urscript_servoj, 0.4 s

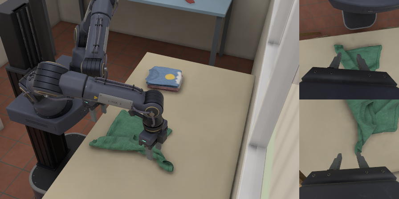R joints 22 43 32 72 -44 73 30, 578 -282 121, 5 0 -100, 22 97 1, 47. L joints -50 51 13 87 -23 63 61, 311 -184 124, 0 0 -100, 22 97 0, 48. Torso joints 490. Base. Camera 802 -975 996, -25 71 -65, 94 35 2
servoj([0.3801, 0.7568, 0.5634, 1.2556, -0.7698, 1.2753, 0.5199]) # right
rq_move(147) # right
servoj([-0.8705, 0.8933, 0.2300, 1.5114, -0.4041, 1.0958, 1.0660]) # left
rq_move(143) # left
set_torso([0.490])
set_base([0.000, 0.000, 0.0000])

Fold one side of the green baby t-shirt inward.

servoj([0.4706, 0.6103, 0.5635, 1.4007, -0.6999, 1.2746, 0.6874]) # right
rq_move(140) # right
servoj([-0.6986, 0.7314, 0.2757, 1.6564, -0.4391, 1.1056, 0.7512]) # left
rq_move(141) # left
set_torso([0.489])
